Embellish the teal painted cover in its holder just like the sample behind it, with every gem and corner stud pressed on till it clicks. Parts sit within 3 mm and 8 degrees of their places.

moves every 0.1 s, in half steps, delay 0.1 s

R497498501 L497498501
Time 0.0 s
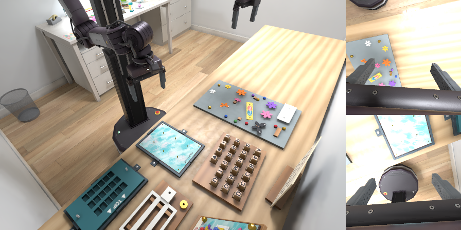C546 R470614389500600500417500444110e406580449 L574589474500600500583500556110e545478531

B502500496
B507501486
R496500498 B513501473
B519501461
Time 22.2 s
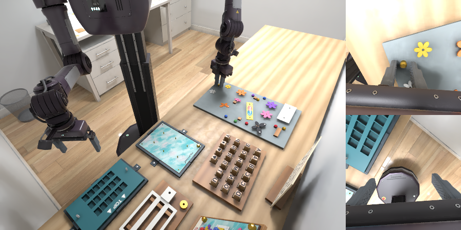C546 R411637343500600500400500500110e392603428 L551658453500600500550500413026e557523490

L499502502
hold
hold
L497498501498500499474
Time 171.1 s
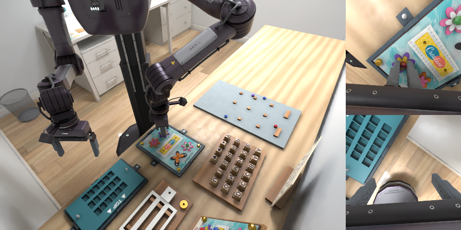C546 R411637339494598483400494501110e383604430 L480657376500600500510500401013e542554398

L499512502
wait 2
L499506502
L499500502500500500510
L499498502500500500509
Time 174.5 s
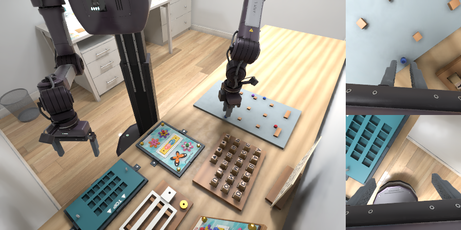C546 R411637339494598483400494501110e383604430 L549654396500600500510500401026e569535449

L499516502
L498514504
L498510504
L499506502
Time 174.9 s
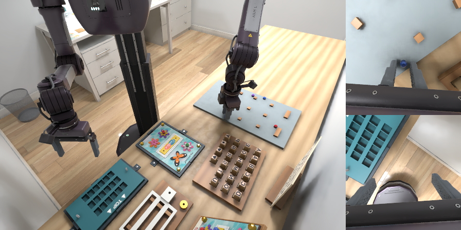C546 R411637339494598483400494501110e383604430 L549657396500600500510500401026e568536447

L499504502
hold
hold
L497498501498500499474
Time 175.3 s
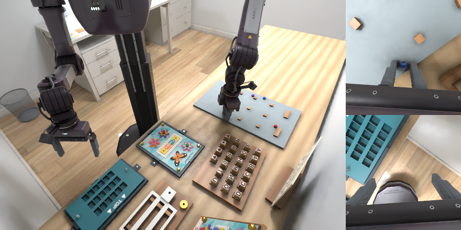C546 R411637339494598483400494501110e383604430 L549658396500600500510500401026e568536446

hold
hold
hold
hold
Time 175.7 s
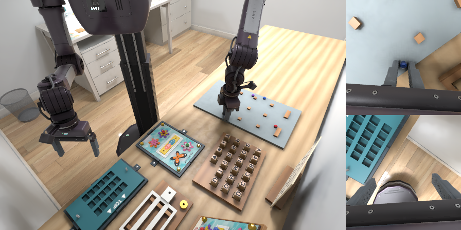C546 R411637339494598483400494501110e383604430 L549658396500600500510500401013e568536446

hold
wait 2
L496478503
L493458501
L472450493
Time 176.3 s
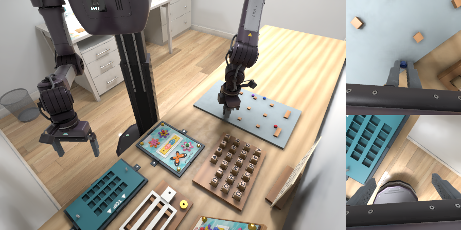C546 R411637338494598483400494501110e383604430 L549654396500600500510500401013e569534449

L446450479
L418462467
L399478460
L391490458e484526409
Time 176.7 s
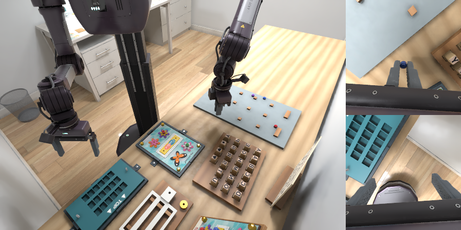C546 R411637339494598483400494501110e383604430 L532646389500600500510500401013e568537441

L389496457e476522398
L390496455
L390498460
L390498460
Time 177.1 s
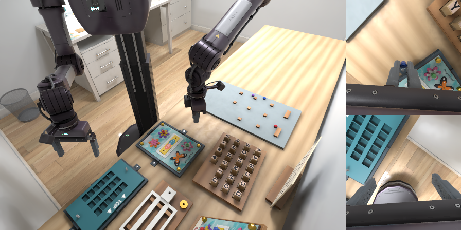C546 R411637338494598483400494501110e383604430 L508645379500600500510500401013e561542419

L391498458
L393500459
L397502461e422516415
L407506466
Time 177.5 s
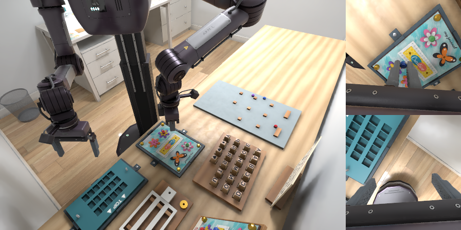C546 R411637338494598483400494501110e383604430 L485646370500600500510500401013e545547399

L421510471
L443522480
L464530486
L483530494
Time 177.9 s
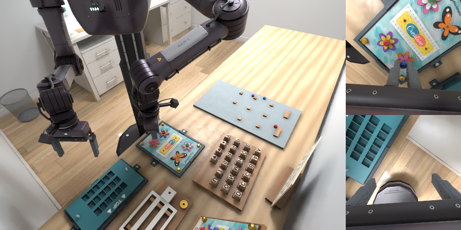C546 R411637339494598483400494501110e383604430 L471651364500600500510500401013e533552391

L494524499
L501514503
hold
hold
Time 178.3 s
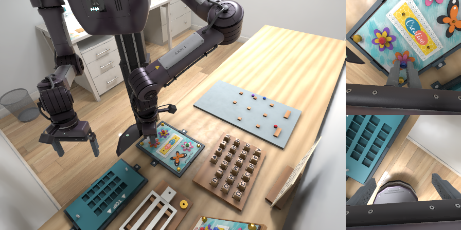C546 R411637339494598483400494501110e383604430 L471654364500600500510500401013e532554391

hold
L499500502
L499504502
L498506504
L498504504
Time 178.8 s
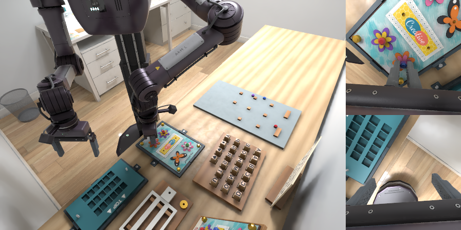C546 R411637339494598483400494501110e383604430 L471655364500600500510500401013e532554391

L499504502
L499504502
L499504502
hold
